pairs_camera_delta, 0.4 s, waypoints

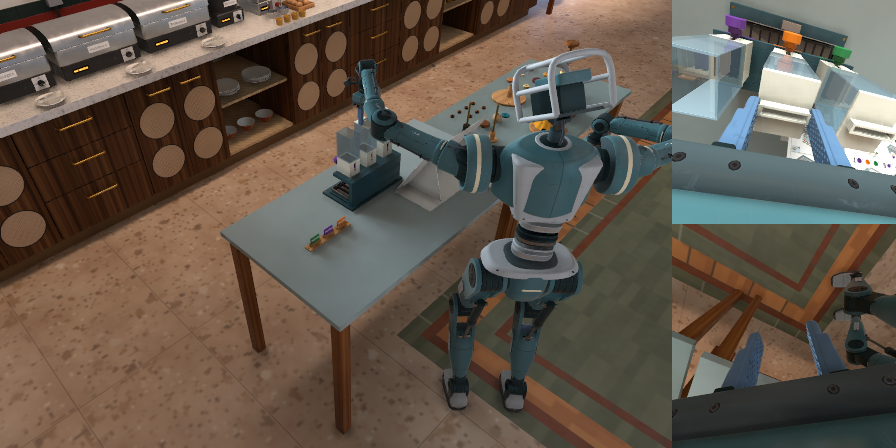R 968 -207 1999, 3 75 66, -6 67 -74, 48. L 119 -413 2029, 2 75 66, 70 -48 52, 52. Base. Camera 1362, -2 -75 -66

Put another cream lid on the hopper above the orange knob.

R: position x=-26 y=-5 z=+15 rotation rx=-0.1 ry=-1.9 rz=-1.6 grip=-12 | L: position x=+0 y=+1 z=+1 rotation rx=-0.5 ry=+0.0 rz=+0.0 grip=+15 | base forward=+0 left=+0 turn_left=+0.0
